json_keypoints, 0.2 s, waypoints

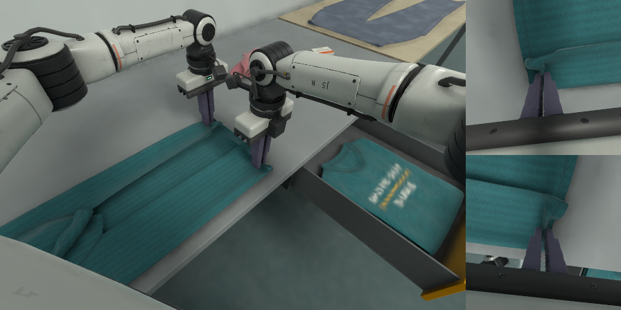R 513 92 172, 0 0 -100, 88 -47 0, 8. L 614 278 173, 1 0 -100, -88 47 0, 4. Base. Head 20 49. Camera 143 26 619, 62 23 -75, 34 -94 0
{"right": {"points": [512.5, 92.0, 292.5, 500.6, 98.7, 172.4, 525.1, 85.8, 172.5]}, "left": {"points": [612.9, 277.7, 292.6, 603.1, 283.7, 172.5, 624.3, 272.3, 172.6]}, "base": [0.0, 0.0, 0.000], "head": [0.351, 0.852]}

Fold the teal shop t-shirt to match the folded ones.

{"right": {"points": [509.4, 93.7, 289.4, 499.4, 99.2, 169.4, 520.2, 88.2, 169.5]}, "left": {"points": [610.2, 280.2, 289.5, 601.4, 285.1, 169.5, 620.3, 275.0, 169.6]}, "head": [0.350, 0.853]}
